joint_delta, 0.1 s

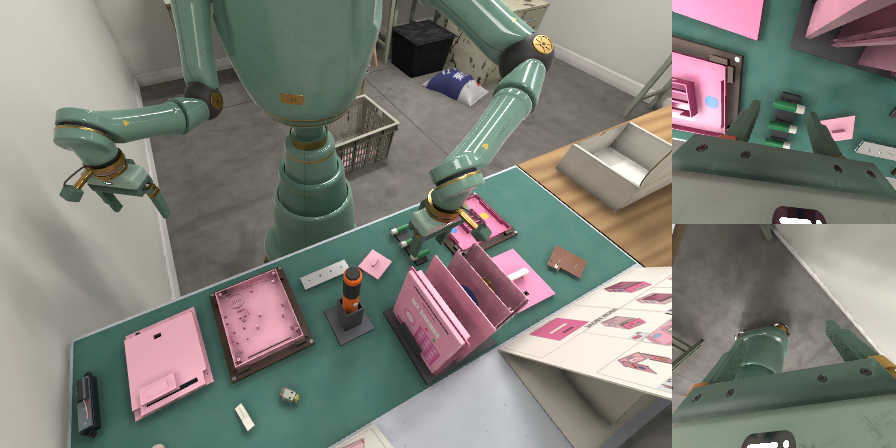R joints 28 -7 17 92 106 148 101, 463 -293 90, 0 0 -100, 0 -100 0, 110. L joints 51 57 -70 90 92 -87 94, 435 368 55, -1 0 -100, 59 -80 -1, 64. Torso joints 407. Camera 860 218 637, -61 -9 -79, -15 99 1

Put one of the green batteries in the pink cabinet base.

L504488497501497493503500
